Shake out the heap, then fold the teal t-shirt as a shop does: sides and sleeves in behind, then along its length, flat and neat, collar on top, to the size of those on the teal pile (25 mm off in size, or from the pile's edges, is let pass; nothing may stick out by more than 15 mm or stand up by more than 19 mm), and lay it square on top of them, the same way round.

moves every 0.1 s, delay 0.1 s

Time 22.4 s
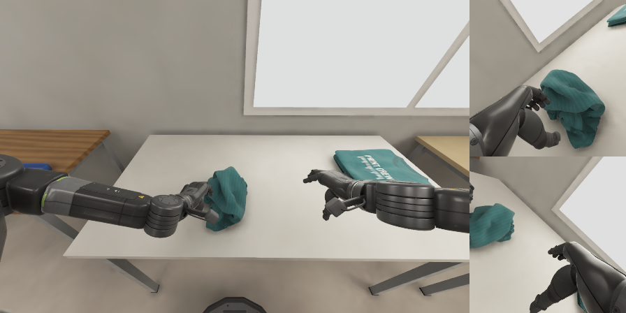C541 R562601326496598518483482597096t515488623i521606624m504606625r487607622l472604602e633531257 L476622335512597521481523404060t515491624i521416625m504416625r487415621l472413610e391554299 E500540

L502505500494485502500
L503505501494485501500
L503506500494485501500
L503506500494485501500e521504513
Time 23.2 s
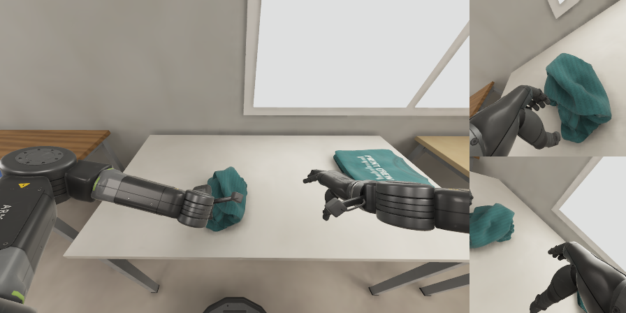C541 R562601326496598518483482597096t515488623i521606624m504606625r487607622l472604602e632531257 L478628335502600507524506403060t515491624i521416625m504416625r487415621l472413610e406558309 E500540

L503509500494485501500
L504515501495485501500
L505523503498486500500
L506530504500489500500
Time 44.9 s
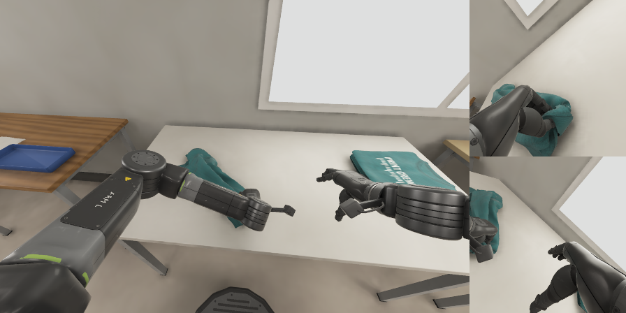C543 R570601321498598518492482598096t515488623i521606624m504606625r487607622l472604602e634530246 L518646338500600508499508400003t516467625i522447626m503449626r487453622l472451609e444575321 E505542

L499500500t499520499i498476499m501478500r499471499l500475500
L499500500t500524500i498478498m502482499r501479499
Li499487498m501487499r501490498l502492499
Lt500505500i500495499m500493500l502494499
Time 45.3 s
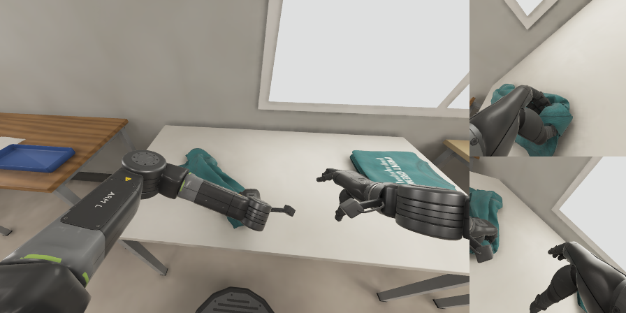C543 R570601321498598518492482598096t515488623i521606624m504606625r487607622l472604602e634530246 L518646338500600508499508400034t515478625i521428627m503429626r486426623l470426611e444575321 E505542

Lt500499500i500499500m500497500
Li500501500
Li500501500
hold
hold
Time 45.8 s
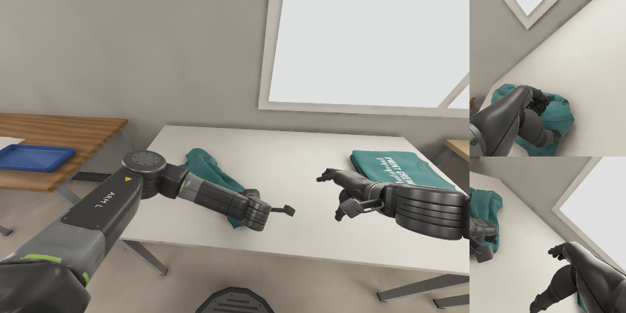C543 R570601321498598518492482598096t515488623i521606624m504606625r487607622l472604602e634530246 L518646338500600508499508400050t515486624i521421625m504421625r487420621l473419610e443575321 E505542

L499490500501502500500
L499479500501503500500
L499465500500504499500
L498457500500505499500e491473505
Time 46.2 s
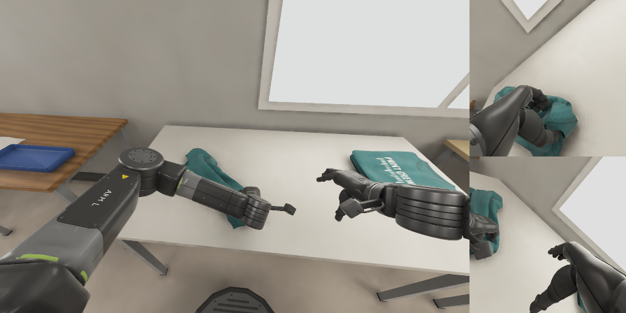C543 R570601321498598518492482598096t515488623i521606624m504606625r487607622l472604602e634530246 L518641338500600509496509400050t515486624i521421625m504421625r487420621l473419610e443573322 E505542

L493454501500507500500e484467505
L487456502500508500500e478469502
L475463506499507500500e466474498
L465470509499505500500e457478494
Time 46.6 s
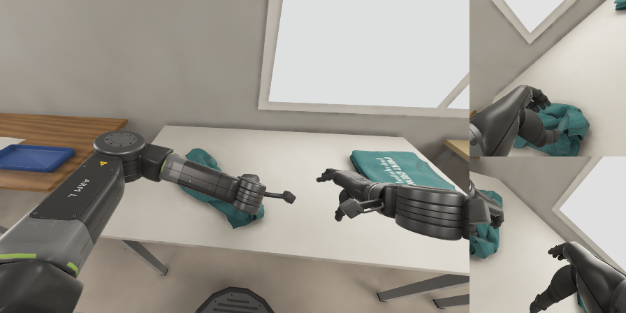C543 R570601321498598518492482598096t515488623i521606624m504606625r487607622l472604602e634530246 L516626338501600509488509401050t515486624i521421625m504421625r487420621l473419610e436562323 E505542

L458477510500504500500e452481490
L456481511500504500500e451483486
L455484511500504500500e452485482
L455486511500503500500
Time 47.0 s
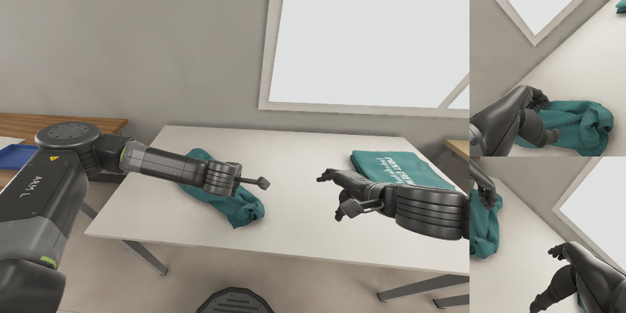C543 R570601321498598518492482598096t515488623i521606624m504606625r487607622l472604602e634530246 L499615343502600509481509402050t515486624i521421625m504421625r487420621l473419610e418553320 E505542

L454487512500503500500
L453488512500504500500
L454488513500504500500
L454488513500504500500e460492467
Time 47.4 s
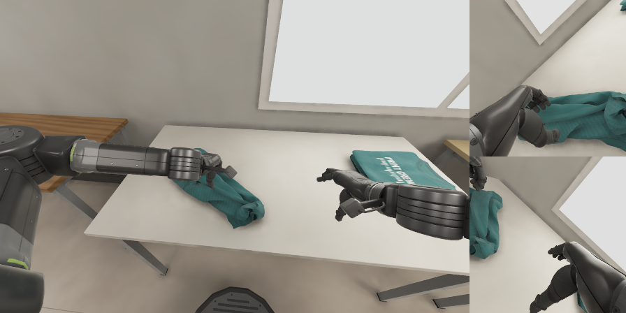C543 R570600321498598518492482598096t515488623i521606624m504606625r487607622l472604602e634530245 L481610348502600509476509403050t515486624i521421625m504421625r487420621l473419610e398550310 E505542

L454488514500504500500e463490466
L455489514500505500500
L455490515500507500500
L455489517500507500500
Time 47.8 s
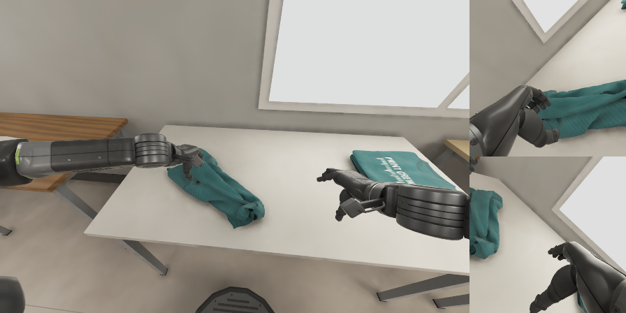C543 R570600321498598518492482598096t515488623i521606624m504606625r487607622l472604602e634530245 L463605353502600508469509405050t515486624i521421625m504421625r487420621l473419610e384547296 E505542

L455490517500507500500
L456491518500507500500
L456492519500507500500
L456492519500507500500e491497482
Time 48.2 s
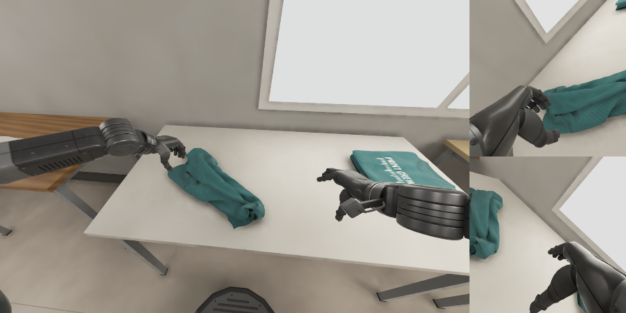C543 R570600321498598518492482598096t515488623i521606624m504606625r487607622l472604602e634530245 L446602360503600508460508409050t515486624i521421625m504421625r487420621l473419610e375547285 E505542

L456493520500507500500
L457494520501507500500
L465497516501506500500
L474498512500505500500
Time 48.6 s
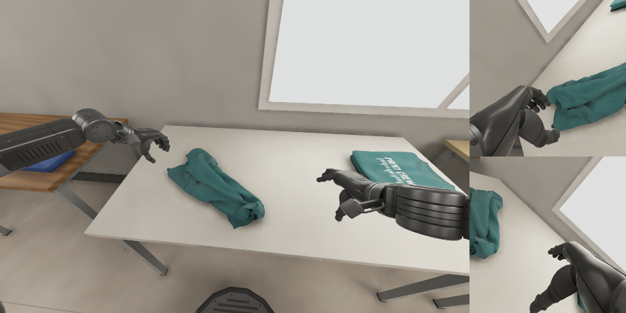C543 R570601321498598518492482598096t515488623i521606624m504606625r487607622l472604602e634530246 L429600368505600508452509413050t515486624i521421625m504421625r487420621l473419610e372547279 E505542

L487499506
L496498503
hold
hold
